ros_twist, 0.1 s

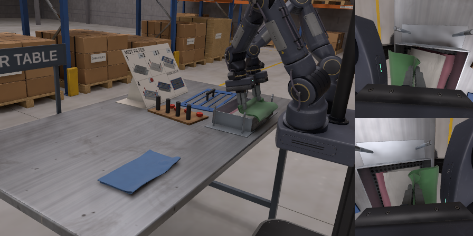R 324 -66 86, -27 0 -96, -96 1 27, 5. L 325 105 85, -27 1 -96, 96 -1 -27, 5. Base. Camera -153 1400 491, 50 -80 -33, -84 -54 5

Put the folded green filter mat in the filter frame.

right_twist: {linear: {x: 0.053, y: 0.000, z: -0.022}, angular: {x: 0.02, y: 0.10, z: -0.01}}
right_gripper: {position: 0.000}
left_twist: {linear: {x: 0.053, y: 0.000, z: -0.024}, angular: {x: -0.03, y: 0.11, z: 0.04}}
left_gripper: {position: 0.004}
cmd_vel: {linear: {x: 0.000, y: 0.000}, angular: {z: 0.00}}
